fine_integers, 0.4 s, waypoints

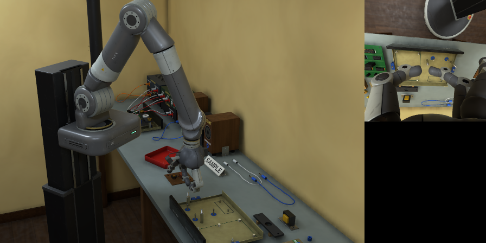R 430 88 1001, -4 3 -100, -84 54 5, 14, tips 0 -20 158, 30 124 157, 0 18 160, -30 125 157. Base. Camera 1242 -1230 1860, -50 79 -36, 84 54 0
42988,8842,100065,14945,-27352,-736,1437,0,-1995,15762,3034,12413,15679,0,1772,16014,-3034,12479,15695,0,0,0

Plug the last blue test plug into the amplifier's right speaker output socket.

43014,8863,100044,14939,-27345,-725,1443,0,-1963,15775,3034,12376,15682,0,1711,15983,-3034,12480,15714,2948,286,1971
